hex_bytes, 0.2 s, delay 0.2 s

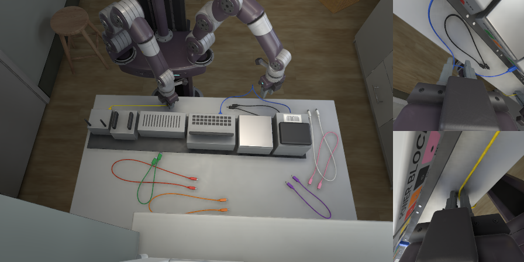R -151 1127 645, -1 100 0, -65 0 76, 12. L 293 1022 641, 0 100 0, -89 0 -45, 28. Base. Camera 1139, -2 91 41, 100 2 0

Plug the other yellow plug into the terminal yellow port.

7FF7FF8007F580B7FFE007FD8057FD800800800B30800800800
